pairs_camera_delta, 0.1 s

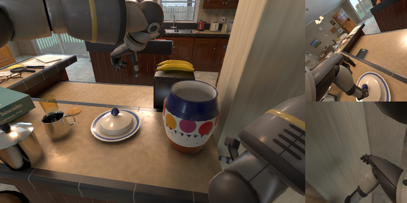R 252 157 403, 16 4 99, 98 11 -16, 81, tips 12 -31 89, 17 110 90, 3 111 91, -11 111 88, -26 105 70. L -89 -99 525, -3 81 58, 84 33 -43, 47, tips 13 2 103, 12 -80 103, 6 -37 62, -8 -34 56, -18 -33 50. Camera 1526, 0 -84 -55

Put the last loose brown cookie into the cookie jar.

R: position x=+0 y=+0 z=+0 thumb thumb_x=+0 thumb_y=+0 thumb_z=+1 index index_x=+0 index_y=+0 index_z=+0 middle middle_x=+0 middle_y=+0 middle_z=+0 ring ring_x=+0 ring_y=+0 ring_z=+0 little little_x=+0 little_y=+0 little_z=+0 | L: position x=-53 y=+5 z=+35 rotation rx=+3.5 ry=-11.7 rz=-9.4 grip=+1 thumb thumb_x=+0 thumb_y=+0 thumb_z=+0 index index_x=+0 index_y=+0 index_z=+0 middle middle_x=+0 middle_y=+0 middle_z=+0 little little_x=+0 little_y=+0 little_z=+0
